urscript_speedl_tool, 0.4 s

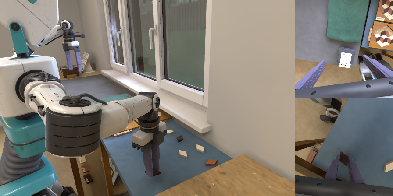R -11 463 556, 1 100 0, 64 -1 77, 28. L -473 189 1204, 0 100 0, 69 0 -72, 128. Base. Camera 505, -2 33 94, 100 6 0

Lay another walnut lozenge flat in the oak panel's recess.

speedl(in_tool([0.178, 0.101, -0.025, 0.01, 0.02, -0.06]), a=5) # right
rq_move(255) # right
speedl(in_tool([0.000, 0.000, 0.000, 0.00, 0.00, 0.00]), a=5) # left
rq_move(0) # left
set_base([0.000, 0.000, 0.000])
